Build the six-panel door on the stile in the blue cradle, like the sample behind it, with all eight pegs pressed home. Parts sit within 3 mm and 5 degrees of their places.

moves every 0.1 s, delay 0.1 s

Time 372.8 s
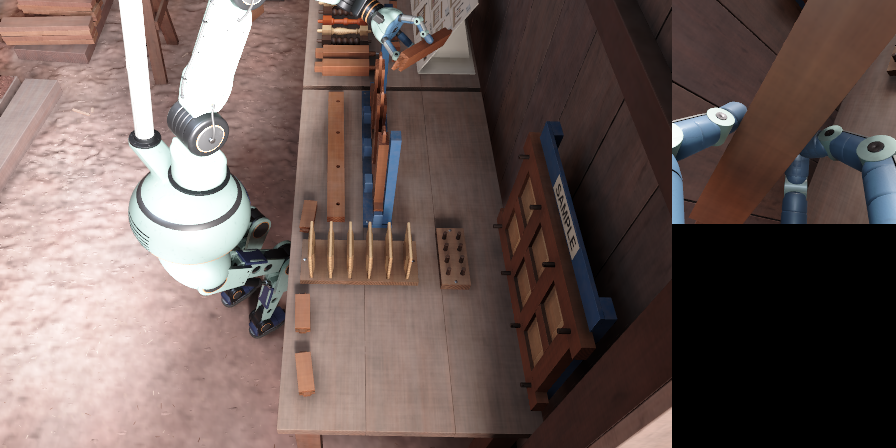C554 R551737561575524438464593493032t500462646i506515640m493515640e445682549

R485495512485489505500
R486498512485489504500i490475487m510476487
R488500513485489504500
R488502512484490504500
R489504512484490503500
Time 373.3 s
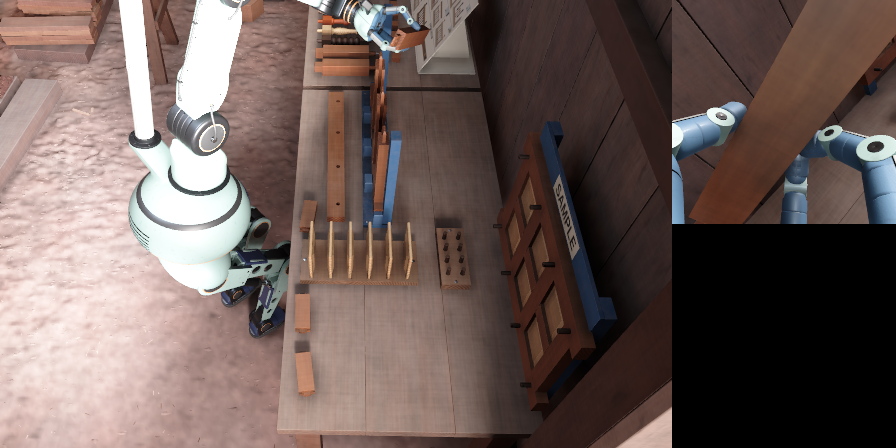C554 R543735568585515450462583460031t500462646i506515640m493515640e439678546

R490506513484490503500
R491507513484490503500
R492509513484491503500
R492510514484491503500
R493512515484491502500
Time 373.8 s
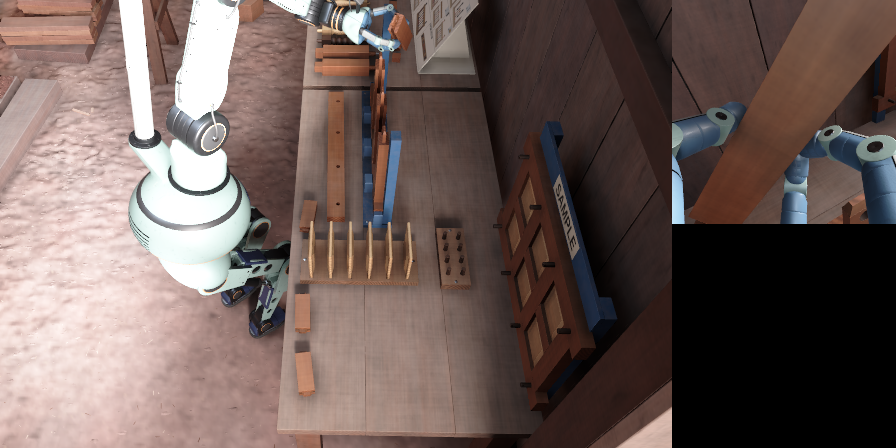C554 R538738575593506463468564430031t500462646i506515640m493515640e437678547

R492513515484490502500
R492515516484490502500
R492516515484490502500
R492518516484490502500
R492520516484491501500
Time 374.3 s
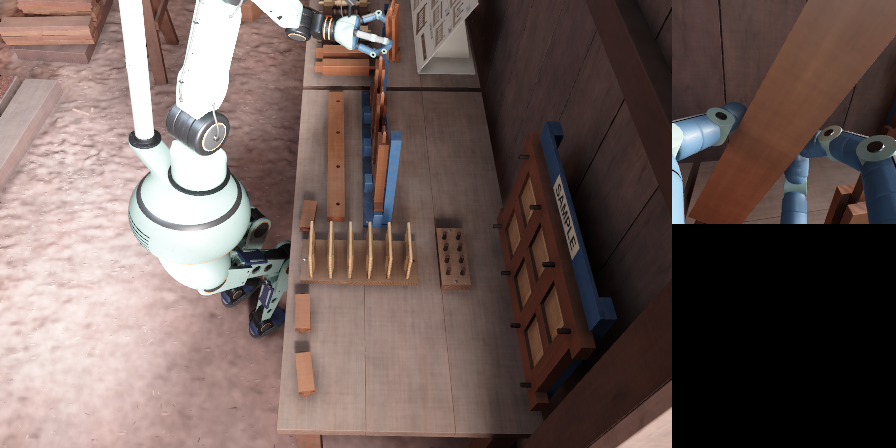C554 R534745584598501480481538409031t500462646i506515640m493515640e439679550

R492520515485491501500
R495512510491494501500i492475487
R498504503
hold
R500500499500500500500
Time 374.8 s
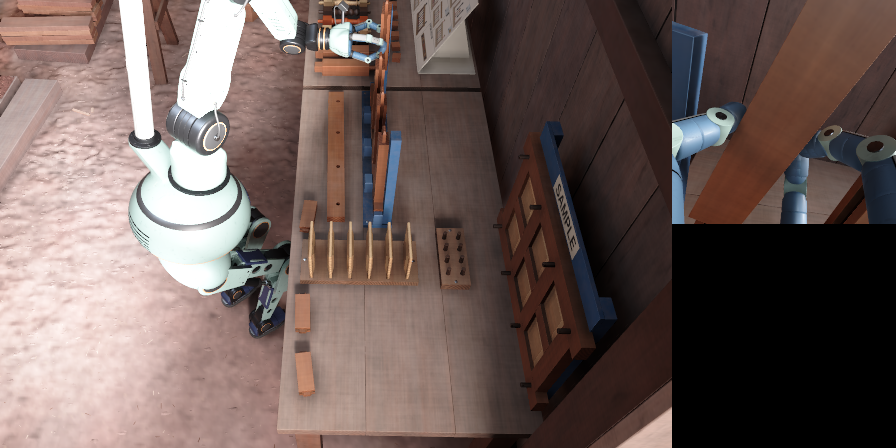C554 R530753591600499492492518402031t500462646i506515640m493515640e441682554

R499501501499499500500
R496511507493496500500
R492523513488492501500
R491529514487491501500
R492530510490493501500
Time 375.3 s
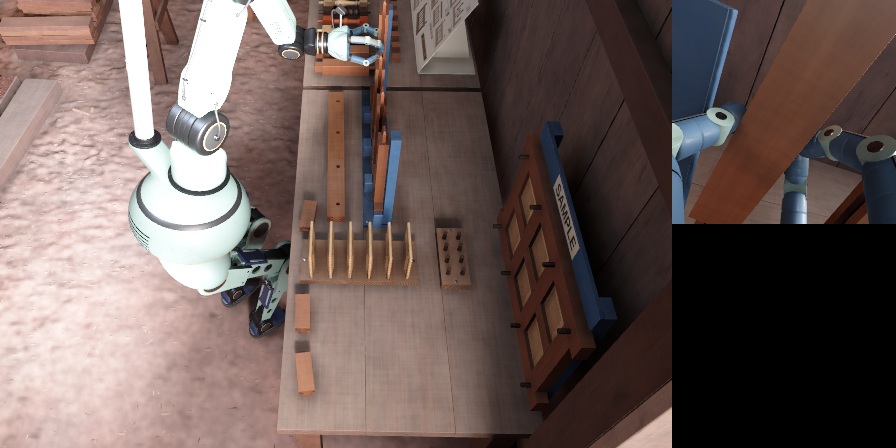C554 R529758594600499498499508400031t500462646i506515640m493515640e442683557

R496525506494496500500
R499518502
R500509500
hold
R500500500i492474487m509476487
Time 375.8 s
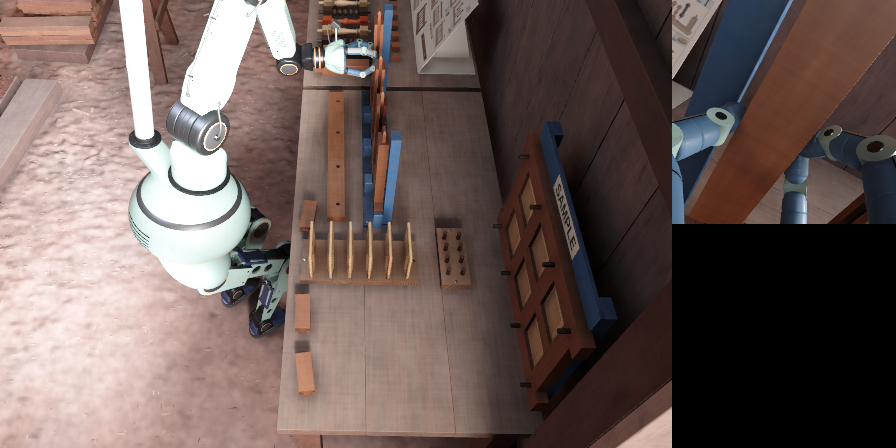C554 R527770597600500505505498400031t500462646i506515640m493515640e447689564

hold
hold
R500500501501500501500
R501501503501500502500
hold
R500503500
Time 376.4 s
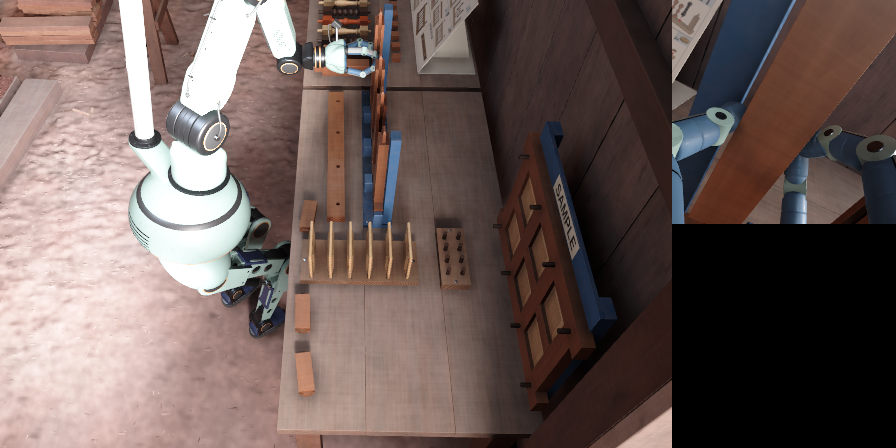C554 R527770597600502505505499400031t500462646i506515640m493515640e447689564

R500511499i493474488
R500517500
R500513503
R500505504
R500500503
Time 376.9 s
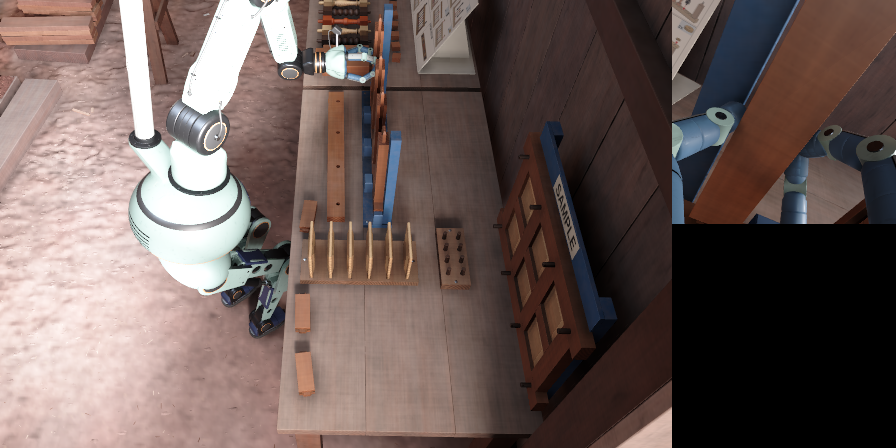C554 R527776598600502505505499400031t500462646i506515640m494515640e450693568

Ri486481486m514481486
R500500498
R499501494
hold
R500501498
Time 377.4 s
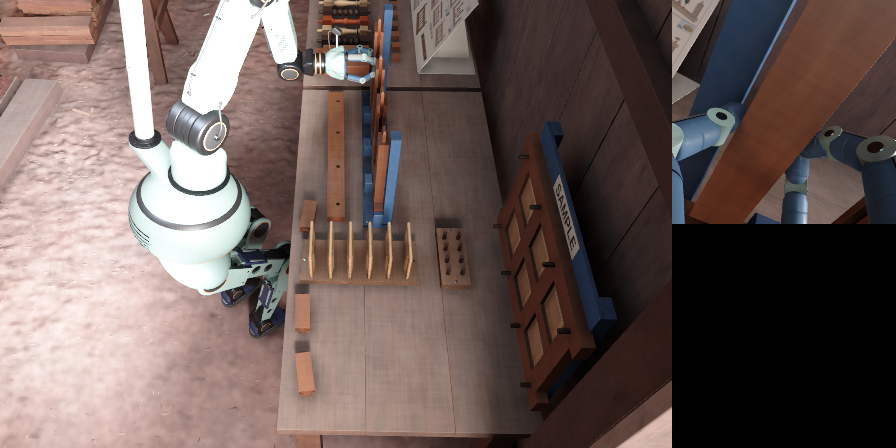C554 R527776597600501505505499400032t500462646i506516640m494515640e450693568

R500501502
R500502505
R500503504
R500504501
R500504499
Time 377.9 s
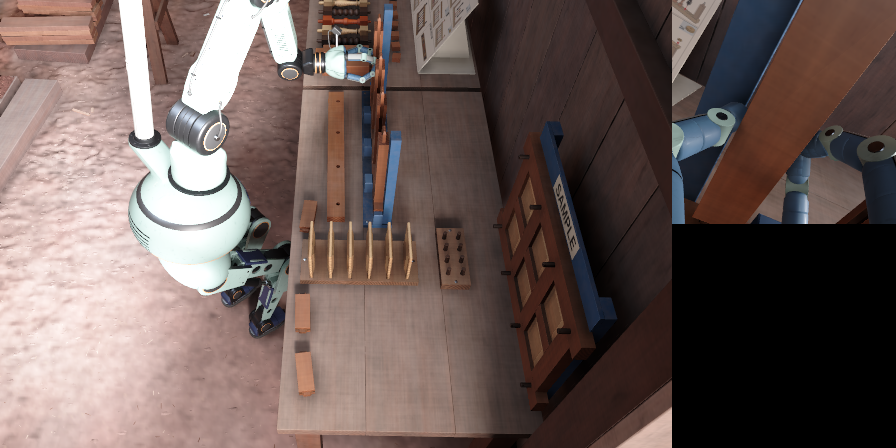C554 R527776598600501505505499400032t500462646i506516640m495516640e450693568

hold
hold
R501501498500500501500
R501500497501499501500
R501500499
R501500502501500500500
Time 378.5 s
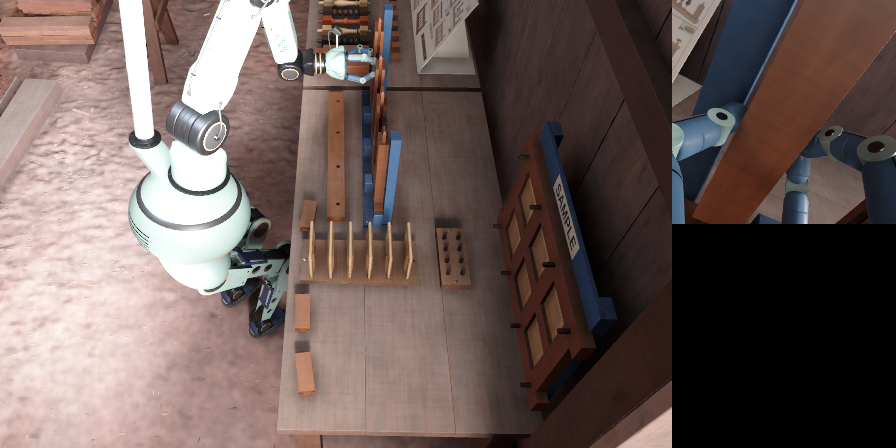C554 R527776598600502506506501400032t500462646i506516640m495516640e450693568

R500500504
R500500504
hold
R500500501500500500500m512479487
R500500497
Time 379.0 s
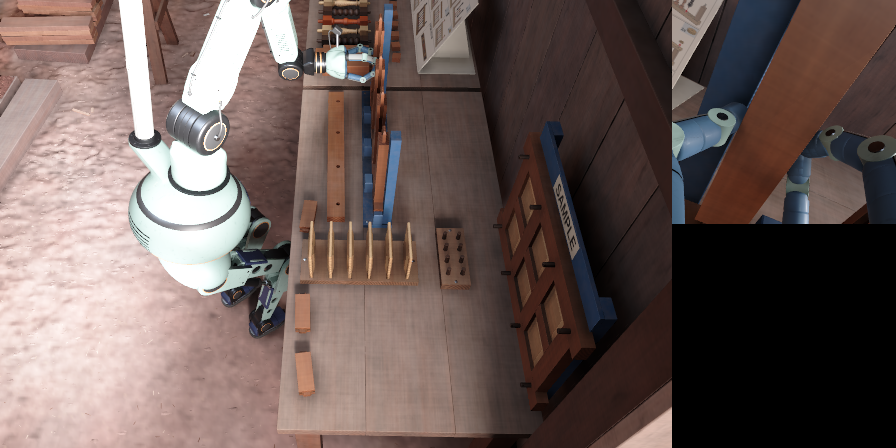C554 R527776599600502506506501400032t500463646i506516640m495516639e450693568

R500500494
R500500494
hold
R500501502
R500501505
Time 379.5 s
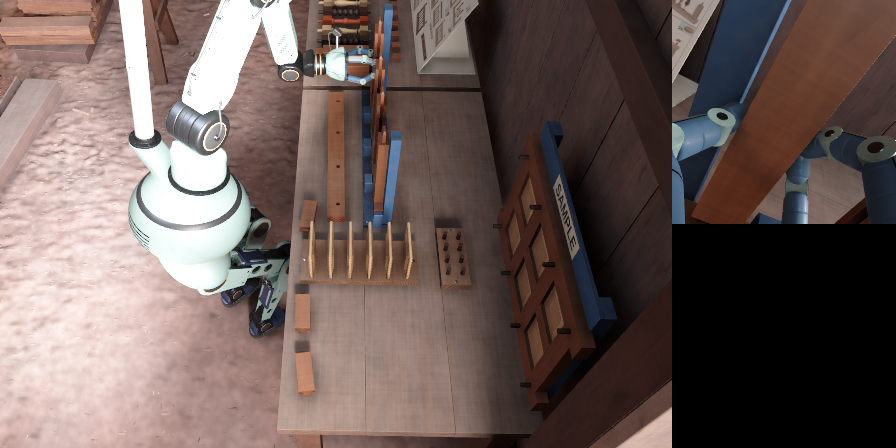C554 R527776597600502506506502400032t500463646i506516640m494516640e450693568

R500502504
R500503501
hold
hold
R500500500
